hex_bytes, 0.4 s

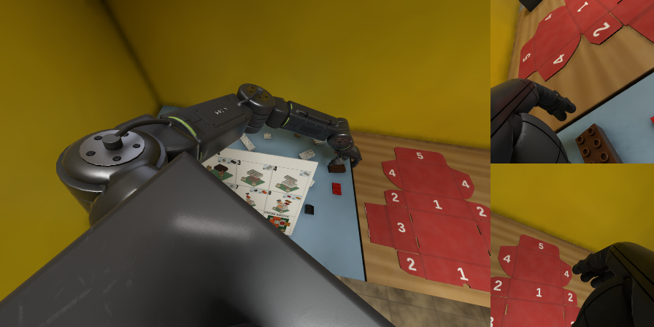R 516 224 30, 0 100 0, 65 0 76, 81, tips 13 -10 103, 18 89 104, 3 90 105, -11 90 102, -24 88 86. L 383 592 322, 0 100 0, -100 0 2, 75, tips 13 4 105, 20 -84 106, 5 -84 105, -8 -34 55, -18 -33 50. Base. Head 40 61. Camera 1487, 0 88 48, 100 0 0

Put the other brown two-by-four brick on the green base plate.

8008008008008008000008008008008008008008008008008008008008008008007F58029428008008003EB8037AF8027FF8277F77FF841800800800800800800800800800800800800
